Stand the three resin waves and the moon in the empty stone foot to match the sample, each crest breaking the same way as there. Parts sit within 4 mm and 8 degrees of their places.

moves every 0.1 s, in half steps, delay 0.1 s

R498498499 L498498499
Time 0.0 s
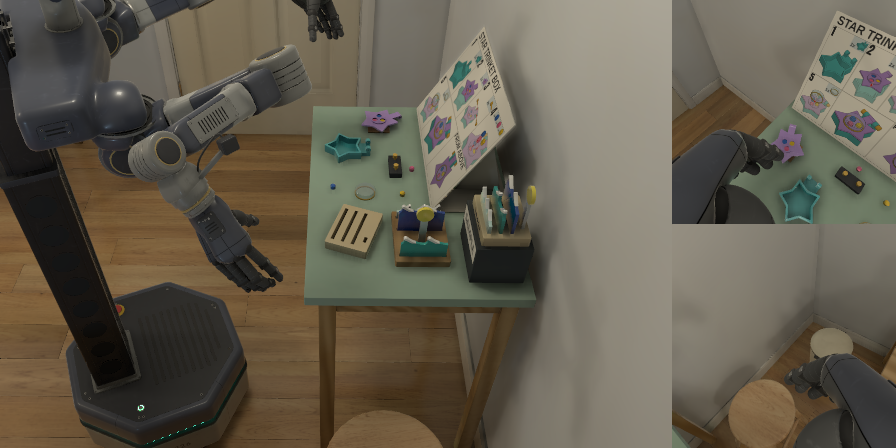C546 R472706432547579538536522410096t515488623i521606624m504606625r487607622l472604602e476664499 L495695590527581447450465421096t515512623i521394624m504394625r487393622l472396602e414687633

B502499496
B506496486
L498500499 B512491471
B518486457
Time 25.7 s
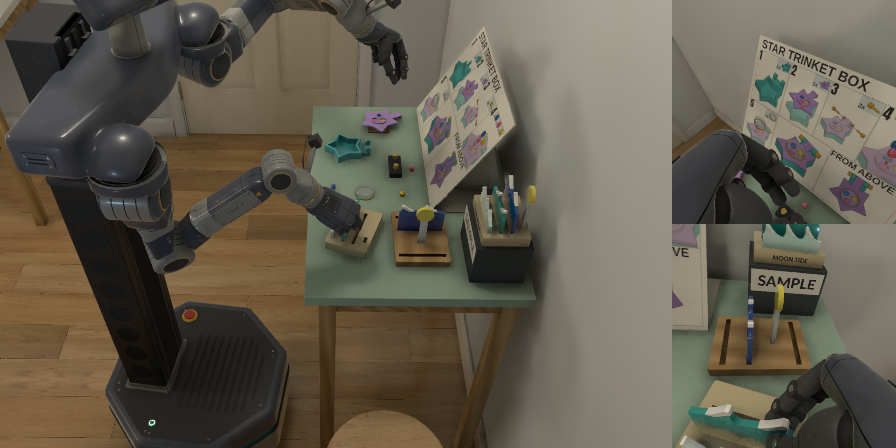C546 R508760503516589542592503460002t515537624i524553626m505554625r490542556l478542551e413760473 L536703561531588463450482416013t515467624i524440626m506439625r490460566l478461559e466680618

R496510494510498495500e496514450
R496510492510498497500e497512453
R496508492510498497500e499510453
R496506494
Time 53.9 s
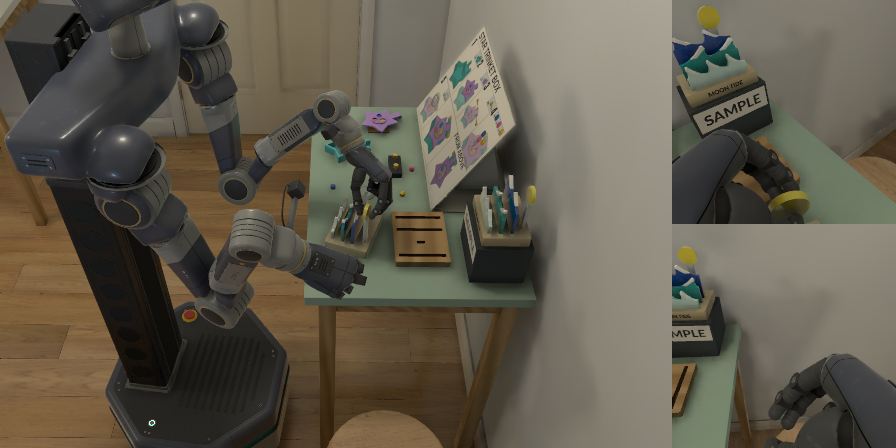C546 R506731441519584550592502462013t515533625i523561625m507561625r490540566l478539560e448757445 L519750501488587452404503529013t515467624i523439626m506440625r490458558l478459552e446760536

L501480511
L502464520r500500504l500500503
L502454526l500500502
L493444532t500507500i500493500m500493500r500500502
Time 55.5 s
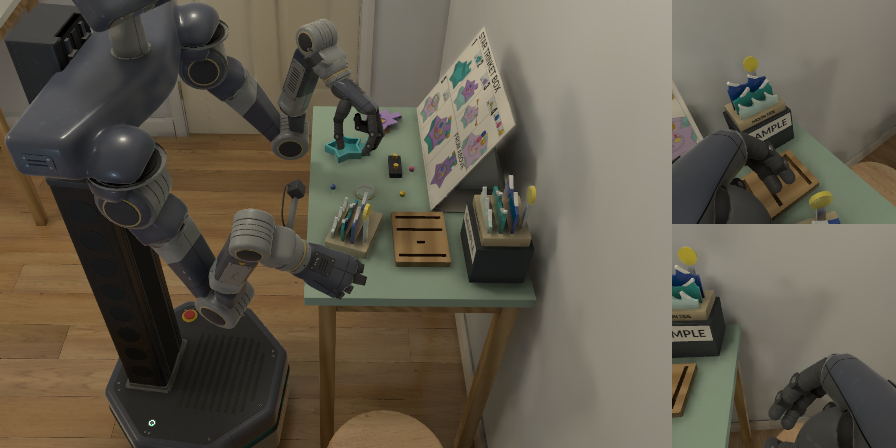C546 R506731441519584550592502462013t515533625i523561625m507561625r490540566l478539560e448757445 L511718518488587452404503528040t515481624i524426626m506426625r490460566l479461560e474748565

L498498499
hold
hold
hold
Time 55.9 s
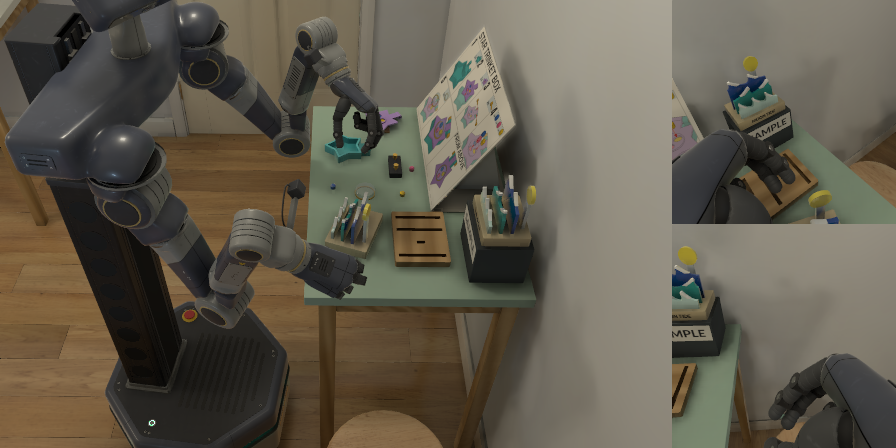C546 R506731441519584550592502462013t515533625i523561625m507561625r490540566l478539560e448757445 L511718518488587452404502529040t515481624i524426626m506426625r490460566l479461560e474748566

hold
hold
hold
hold
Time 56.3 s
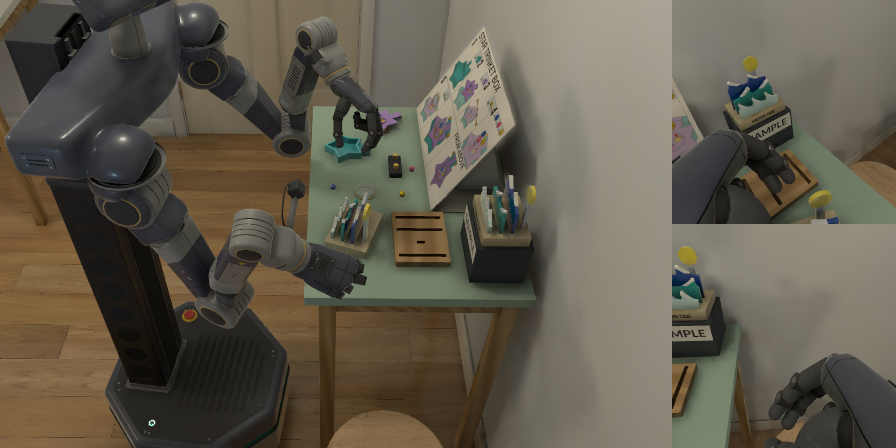C546 R506731441519584550592502462013t515533625i523561625m507561625r490540566l478539560e448757445 L511718518488587452404503529040t515481624i524426626m506426625r490460566l479461560e474748565

hold
hold
hold
hold
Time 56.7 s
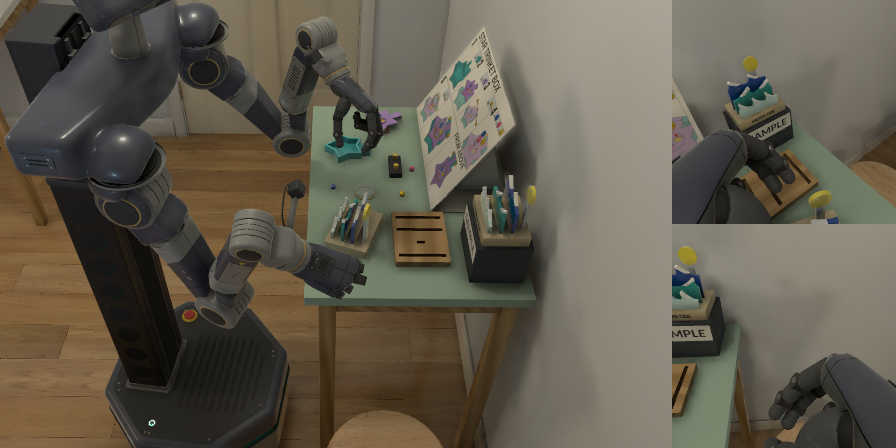C546 R506731441519584550592502462013t515533625i523561625m507561625r490540566l478539560e448757445 L511718518488587452404503529040t515481624i524426626m506426625r490460566l479461560e474748565

done
